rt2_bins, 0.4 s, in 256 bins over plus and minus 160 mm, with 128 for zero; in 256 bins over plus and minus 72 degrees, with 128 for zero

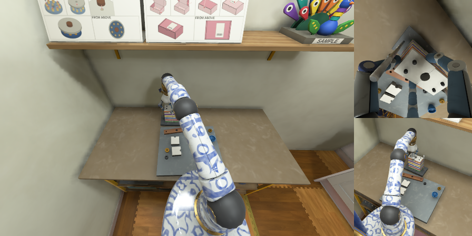R 663 229 149, 5 4 -100, 19 -98 -3, 62, tips 0 -36 146, 35 18 146, -36 20 146. Base. Camera 18 152 776, 66 1 -75, 1 -100 0

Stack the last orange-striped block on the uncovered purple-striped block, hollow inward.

0 128 128 126 128 128 128 142 128 126 128 136 129 129 119 130 129 128 128 128
